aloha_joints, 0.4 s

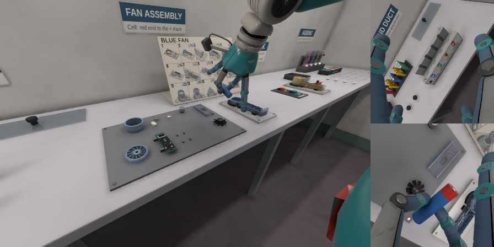R joints 42 93 -51 137 -122 71 -19, 390 -395 122, 42 -14 -90, -14 -99 8, 12, tips 0 -13 123, 81 0 120, 0 13 123, -85 0 118. L joints 11 64 62 144 -70 105 -65, 268 372 369, 69 -37 -62, -46 -89 1, 126, tips 0 73 123, 73 0 123, 0 -73 123, -73 0 123. Torso joints 438. Base. Head -38 32. Camera 147 -55 247, 67 -53 -52, -62 -79 0
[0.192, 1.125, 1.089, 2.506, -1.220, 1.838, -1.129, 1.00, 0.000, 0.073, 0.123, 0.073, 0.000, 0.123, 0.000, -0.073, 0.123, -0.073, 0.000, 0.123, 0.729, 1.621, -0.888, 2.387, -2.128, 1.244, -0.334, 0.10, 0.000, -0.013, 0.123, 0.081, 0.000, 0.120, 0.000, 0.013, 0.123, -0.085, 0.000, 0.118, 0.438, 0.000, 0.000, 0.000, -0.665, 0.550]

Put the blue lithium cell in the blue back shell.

[0.192, 1.126, 1.087, 2.507, -1.221, 1.836, -1.128, 1.00, 0.000, 0.073, 0.123, 0.073, 0.000, 0.123, 0.000, -0.073, 0.123, -0.073, 0.000, 0.123, 0.637, 1.808, -0.921, 2.116, -1.869, 1.050, -0.756, 0.00, 0.000, -0.001, 0.117, 0.085, 0.000, 0.117, 0.000, -0.002, 0.114, -0.086, 0.000, 0.117, 0.438, 0.000, 0.000, 0.000, -0.664, 0.550]
